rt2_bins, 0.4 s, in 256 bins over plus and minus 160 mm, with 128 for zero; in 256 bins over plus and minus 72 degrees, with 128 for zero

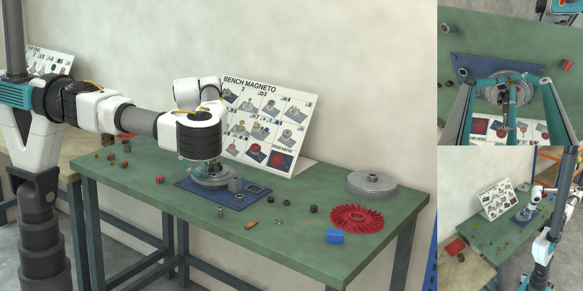R 356 -374 66, 22 -3 -97, 49 87 8, 13, tips 0 -13 198, 12 0 198, -6 12 199. Base. Camera -921 -1222 791, 79 49 -38, 53 -85 1

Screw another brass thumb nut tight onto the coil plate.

0 128 128 128 128 128 128 219 128 125 129 131 133 129 121 126 129 128 128 128
